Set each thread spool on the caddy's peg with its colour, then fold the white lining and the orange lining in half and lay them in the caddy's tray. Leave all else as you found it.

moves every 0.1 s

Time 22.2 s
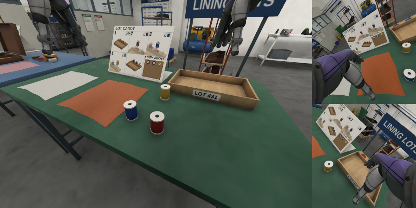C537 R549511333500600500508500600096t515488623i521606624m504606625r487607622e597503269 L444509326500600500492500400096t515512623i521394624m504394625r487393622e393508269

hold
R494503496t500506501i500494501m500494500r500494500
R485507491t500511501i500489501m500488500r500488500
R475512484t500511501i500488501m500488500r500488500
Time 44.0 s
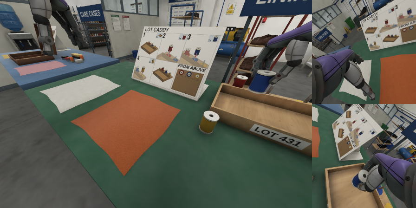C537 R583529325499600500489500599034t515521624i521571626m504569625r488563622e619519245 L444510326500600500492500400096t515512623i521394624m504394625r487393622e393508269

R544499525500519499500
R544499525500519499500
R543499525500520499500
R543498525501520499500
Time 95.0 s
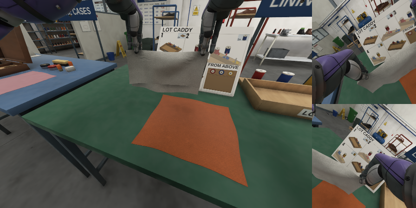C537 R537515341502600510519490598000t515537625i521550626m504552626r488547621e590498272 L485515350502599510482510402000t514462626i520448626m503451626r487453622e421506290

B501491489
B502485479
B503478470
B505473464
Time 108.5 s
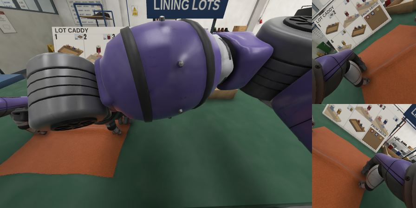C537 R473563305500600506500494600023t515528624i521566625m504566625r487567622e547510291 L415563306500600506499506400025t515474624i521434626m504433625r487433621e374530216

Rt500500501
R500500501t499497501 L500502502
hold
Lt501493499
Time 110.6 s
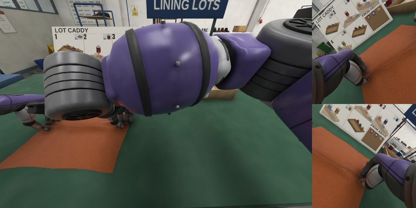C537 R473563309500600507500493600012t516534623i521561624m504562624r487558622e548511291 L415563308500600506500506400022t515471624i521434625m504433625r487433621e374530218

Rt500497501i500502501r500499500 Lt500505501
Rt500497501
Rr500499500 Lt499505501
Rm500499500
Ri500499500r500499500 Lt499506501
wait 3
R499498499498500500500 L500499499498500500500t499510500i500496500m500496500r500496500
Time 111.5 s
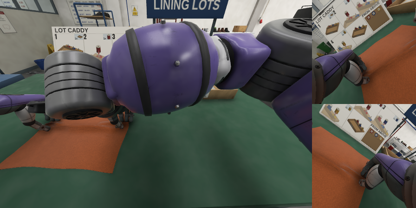C537 R473563309500600506500494600014t516532624i521561625m504561625r487557622e548511291 L415563308500600506500506400023t515472624i521434625m504433625r487433621e374530218

R499496498496500500500t499496501i500503500m500503500r500504500 L500497498497500500500t499514500i500494500m500494500r500494500
R500497498496500500500t499492500i500508500m500508500r500509500 L500498499496500500500t500512500
R501499499496500500500t500491500i500510500m500510500r500514500 L500499500496500500500t501501500
Ri500508500m500508500r500512500 Lt501496500
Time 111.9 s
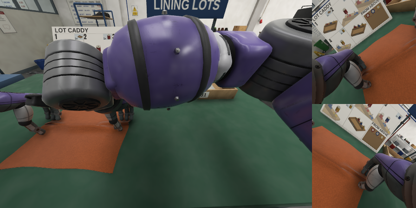C537 R473562308500600501500499600030t515524624i521570625m504570625r487567622e548511291 L415562308500600501500501400040t515483625i521428625m504428625r487427622e374530221

Rt500496500r500508500
R499500499 Lt500497500
hold
R500501500 Lt500499500
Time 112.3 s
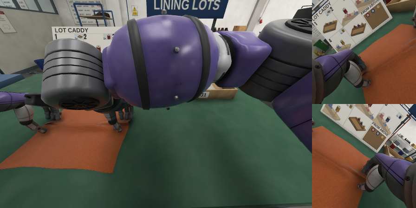C537 R473562308500600500500500600035t515522624i521572625m504572625r487573622e548511291 L415562308500600501500501400036t515479625i521428625m504428625r487427622e374529221

R501502500 L500502500499500500500
R501504500t500503500i500498500m500497500r500497500 L500503501t500497500i500501501m500503500r500503500
Rt500505500i500495500m500495500r500494500 Lt500494500i500503501m500505500r500505500
L500501500i500504500
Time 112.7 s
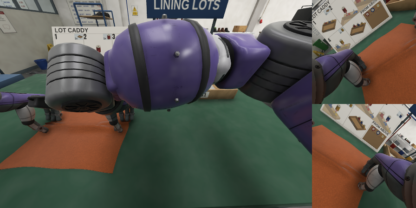C537 R473563308500600500500500600029t515524624i521569625m504569625r487569622e548511291 L415563308500600500500500400030t515476625i521429626m504431625r487430622e374529221

Rt500504500i500495500m500495500r500494500 Lt500495500i500506500m500505500r500505500
Rt500503500i500495500m500495500r500494500 Lt500495500i500506500m500505500r500505500
Rt500503500i500495500m500495500r500494500 Lt500495500i500505500m500505500r500505500
Rt500503500i500495500m500495500r500494500 Lt500495500i500506500m500505500r500505500
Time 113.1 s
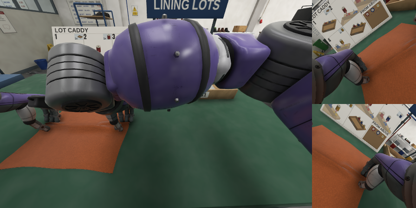C537 R473563308500600500500500600021t515528624i521564625m504564625r487563622e548511291 L415563308500600500500500400020t515471625i521435626m504436625r487436622e374529221

Rt500504500i500495500m500495500r500494500 Lt500496500i500506500m500505500r500505500
Rt500504500i500495500m500495500r500494500 Lt500495500i500506500m500505500r500505500
Rt500504500i500495500m500495500r500494500 Lt500495500i500507500m500505500r500505500
Rt500504500i500495500m500494500r500494500 Lt500495500i500507500m500505500r500505500
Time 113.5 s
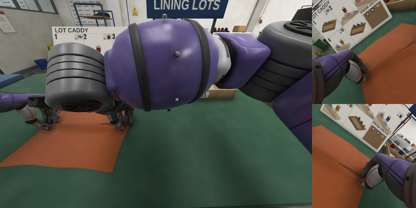C537 R473563308500600500500500600011t515532624i521558625m504558626r487555622e548511291 L415563308500600500500500400007t515465625i521443626m504442625r487442622e374529221

Rt500504500i500495500m500494500r500494500 Lt500494500i500507500m500505500r500505500
Rt500504500i500495500m500494500r500494500 Lt500494500i500508499m500505500r500505500
Rt500505500i500494500m500494499r500495499 Lt500492499i500509498m500506500r500505500
Rt500505500i500494499m500493499 Li500505498m500506499r500505500
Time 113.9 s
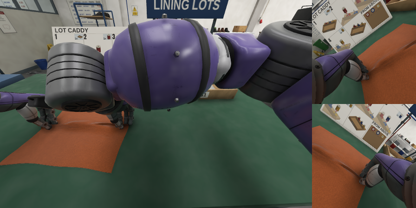C537 R473563308500600500500500600001t515536625i521552626m504552626r487548622e548511291 L415563308500600500500500400002t515464626i522447626m504447627r487448622e374529221

Rt500505500i500494498m500494499 Lt500495498m500507499r500505500
Rt500507499 Lt500490497i499507498m501503498r500504500
Rt500509497i499494498m501496498 Lt501483494i499511496m501504497
Rt501516495i498491497m501494497 Lt502477492i498515495m501505497
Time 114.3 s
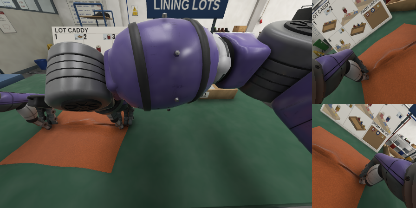C537 R473563308500600501500499600000t515536625i522551626m504551626r487547621e548511291 L415563308500600500500500400001t515463626i522447626m504448626r487453622e374529221

Rt502521492i498487495m501493496 Lt502476492m500506497
hold
hold
Li499515494
Lt502477491
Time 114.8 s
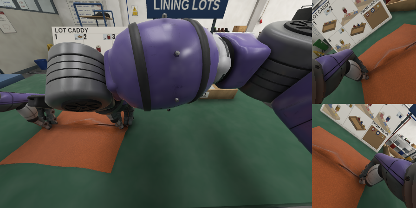C537 R473563308500600500500500600000t515536625i522550625m503550626r487547621e548511291 L415563308500600500500500400000t515463626i522448626m503448626r487453622e374529221

hold
hold
R499499500 L501500500
R498497500 L502498500
R498494500t502521492 L502494500
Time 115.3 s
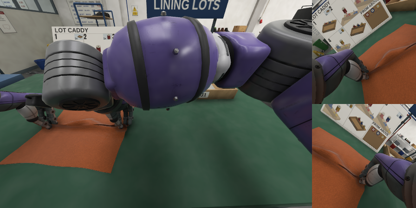C537 R472563308500600500500500600000t515536625i522550625m503550626r487547621e548511291 L415562308500600500500500400000t515463626i523448626m503448626r487453622e374529222

R498491500 L502491500
R499487500 L501487500
R499484500500501500500 L501484500
R500482501 L500482500
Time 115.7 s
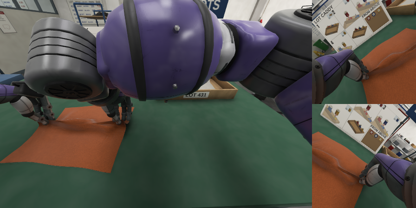C537 R472557308500600500501500600000t515536625i522550625m503550626r487547621e547509290 L416557308500600500500500400000t515463626i523448626m503448626r487453622e374529223

R500482500 L500482500
R500489500 L500489500
R500496500 L500496500
hold
hold
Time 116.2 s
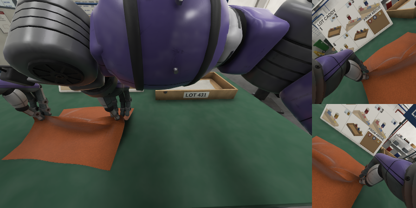C537 R472553308500600500501500600000t515536625i522550625m503550626r487547621e547506289 L416553308500600500500500400000t515463626i523448626m503448626r487453622e374529225

R500488500 L500488500
R500475499501500500500 L500475501501500500500
R500465499502500500500 L500466500502500500500
R500463499502500500500 L500463500502500500500
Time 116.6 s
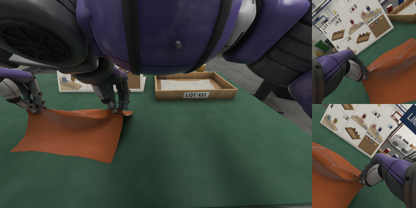C537 R472544308500600502501498600000t515536625i522550625m503550626r487547621e547502288 L416544308500600501500501400000t515463626i523448626m503448626r487453622e374528228

R500461499 L501461500502500500500
R501462500501500500500m501493497 L503462501
R508464504502500500500 L509464505502500501500
R516468509 L516469510
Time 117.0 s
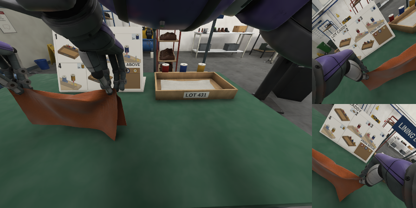C537 R473529309500600504501496600000t516537625i522550625m503549626r487547621e548494284 L417529309500600504500504400000t515463626i523448626m503448626r487453622e376525238

R527477515502500501500 L527477516502500500500e512486536
R535485520 L535486520
R539492522501500500500 L539492522
R539494522 L540495522501500500500
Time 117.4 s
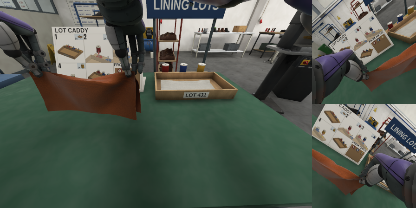C537 R486521316499600506501494600000t516537625i522550625m503549626r487547621e559494283 L430521316500600505500505400000t515463626i523448626m503448626r487453622e381520254

R540495523501500500500 L540495523
R540495522 L539495522
R540495522 L540495522501500500500
R540495522501500499500 L540495522e527487530
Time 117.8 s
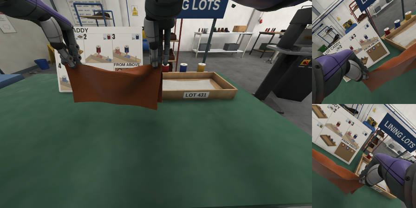C537 R502519325499600507501493600000t516537625i522550625m503549626r487547621e572497281 L446519325500600506500506400000t515463626i523448626m503448626r487453622e391516269

R540495523 L540495523502500500500e529486528
R539495522501501500500 L539494522e529489526
R540495523 L540495522e532490526
R541495523502500500500 L540496522501500500500e533489523
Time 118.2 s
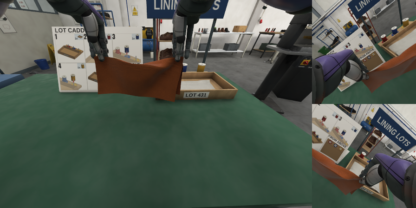C537 R519517335500600508501492600000t516537625i522550625m503549626r487547621e583500278 L463517335500600508500508400000t515463626i523448626m503448626r487453622e404511281

R540495523 L540495523
R539495522 L539495522502500500500
R533496518501500500500 L533495519
R526496514 L525497514
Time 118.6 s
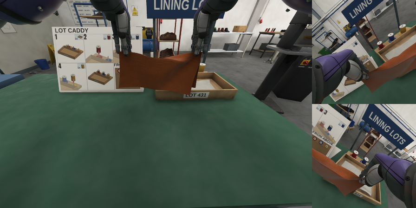C537 R533515343500600509501491600000t516537625i522550625m503549626r487547621e590503275 L477516343499600509500509400000t515463626i523448626m503448626r487453622e418507289

R513497507 L514498507
R505499503 L505499503
hold
hold
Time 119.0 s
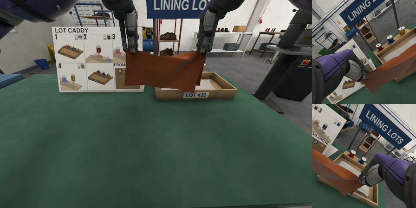C537 R538515346500600510501490600000t516537625i522550625m503549626r487547621e591504275 L482515346500600509500509400000t515463626i523448626m503448626r487453622e422506290

hold
hold
L500500499
hold
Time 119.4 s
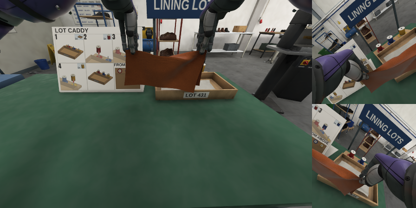C537 R538515346500600510501490600000t516537625i522550625m503549626r487547621e591504275 L482515346500600510500510400000t515463626i523448626m503448626r487453622e421506290

hold
hold
hold
B501499500
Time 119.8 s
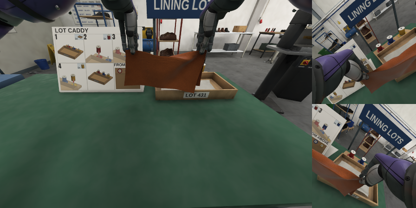C537 R538515346500600510501490600000t516537625i522550625m503549626r487547621e591504275 L482515346500600510500510400000t515463626i523448626m503448626r487453622e421506290

B507493500
B517484500
B525477500
B529473500
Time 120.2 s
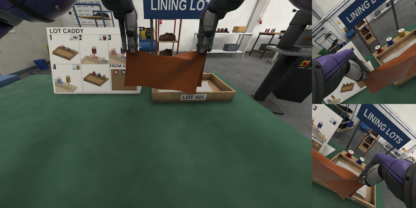C537 R538515346500600510501490600000t516537625i522550625m503549626r487547621e591504275 L482515346500600510500510400000t515463626i523448626m503448626r487453622e421506290

B528474500
B522479501
B512489500
hold
